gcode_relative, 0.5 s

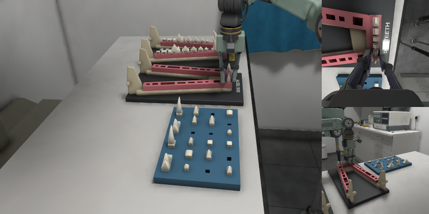R 545 8 76, 0 0 -100, -100 4 0, 23. Camera 599 960 538, 16 -84 -52, -99 -15 -7

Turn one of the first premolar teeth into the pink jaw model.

G91 G1 X0.0 Y39.5 Z47.9 A0.0 B0.0 C0.0 S19.6
